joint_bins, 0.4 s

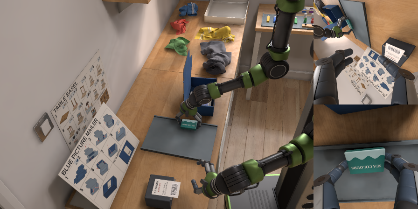R joints -5 -7 80 -20 -37 -149, 460 -211 36, 0 0 -100, -97 24 0, 79, tips 0 -48 145, 12 48 147, -12 48 146. L joints 23 -17 108 25 -64 -122, 442 202 203, 37 -77 -53, 44 64 -63, 59, tips 0 38 146, 12 -38 147, -12 -38 146. Torso joints 808. Base. Camera 489 844 1221, 9 -71 -70, -99 -3 -10

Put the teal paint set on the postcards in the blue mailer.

107 115 165 82 64 224 130 128 128 128 128 128 128 128 128 128 128 128 128 128 128 128 120 128 128 128 128 128 128 128 128 128 128 128 128 128
